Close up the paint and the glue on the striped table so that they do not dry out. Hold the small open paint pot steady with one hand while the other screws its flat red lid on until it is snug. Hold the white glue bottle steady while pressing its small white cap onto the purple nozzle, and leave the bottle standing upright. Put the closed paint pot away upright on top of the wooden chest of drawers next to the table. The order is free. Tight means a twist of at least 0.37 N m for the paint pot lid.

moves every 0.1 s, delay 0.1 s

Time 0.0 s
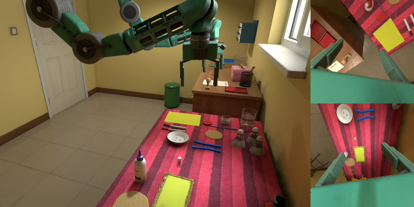C524 R536559424507600505598494482104e443525426 L585575547511599494404509473104e486531542

hold
B500503500
B500510500
B500521500
B500532499
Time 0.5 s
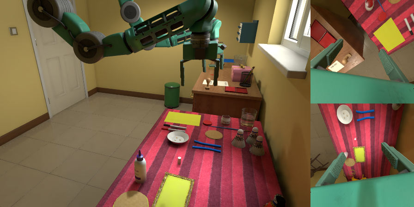C524 R538559427507600505598494482104e444525430 L586575550511599494404509473104e487531546

B500542499
B500550499
B500558499
B500563499
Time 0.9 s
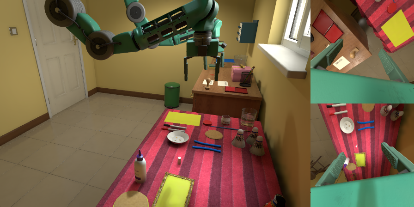C524 R544559446507600505598494482104e450525449 L593575569511599494404509473104e494531565

B500567499
B500569499
B500570499
B499569499
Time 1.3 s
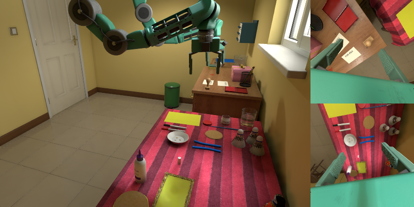C524 R554559473507600505598494482104e460525476 L603575596511599494404509474104e503531592

B499567499
B499562499
B500557499
B500549499
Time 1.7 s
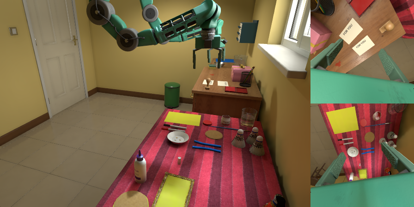C524 R562559499507600505598494481104e468525502 L612575621511599494404509474104e512531617

B500541499
B500532499
B500521500
B500510500
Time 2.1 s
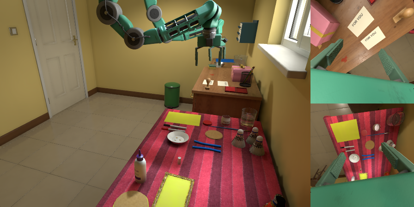C524 R566559511507600505598494481104e472525513 L616575633511599494404509474104e516531629

hold
hold
hold
hold
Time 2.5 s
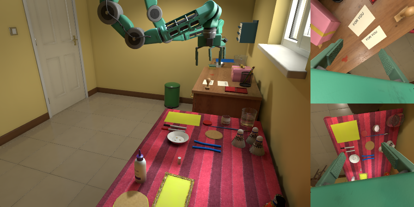C524 R567559512507600505598494481104e473525515 L616575634511599493404509474104e517531631

hold
hold
R501503500500498500460 L499497487496494499460
R502507500499496501500 L499495472492487497460
R503510499499494501500 L498492455488479495460
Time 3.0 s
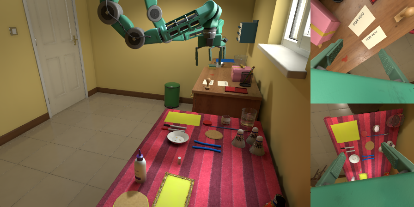C524 R567559512507600505598494482104e473525515 L616575633511599492405509472104e517531631

R503512499499492501500 L498490445485473494500
R504514499499490501500 L498487440484471493500
R505517499499489501500 L499487439485470491463
R506520498499488501500 L500486439486469489500
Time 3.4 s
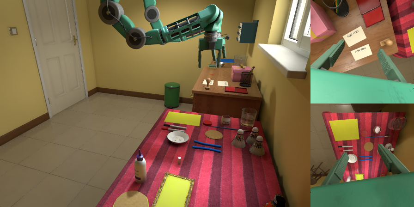C524 R568564511504600504600496492079e474525515 L616571613523595481420508440091e509534628

R506521498498487501500 L500487441487469488500
R506521498498487501500 L500486442488469487500
R506519499499487501500 L500486443490470486500
R505518499499488500500 L500485444491473484500
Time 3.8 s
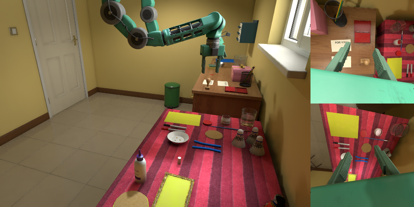C524 R571573511502600502599498512064e477525515 L616565587549585481458504409062e496537625

R505516499499489500500 L499485443492479483500
R505515499499490500500 L499484441492492481500
R505513499499491500500 L499483439492506479500
R504512499499493500500 L499483438491516477500
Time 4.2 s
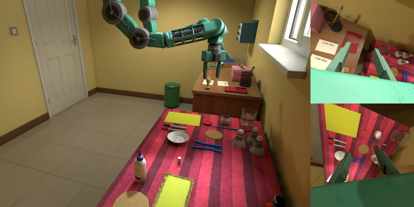C524 R573579510501600501596499527064e479525515 L615559564571568485478501402062e493537624

R502510500500494501500 L496484440491520478500
R502507499500495500500 L496486448491519480500
R502505499500496500500 L497487457492515484500
R501504500499497500500 L498492471494511489500
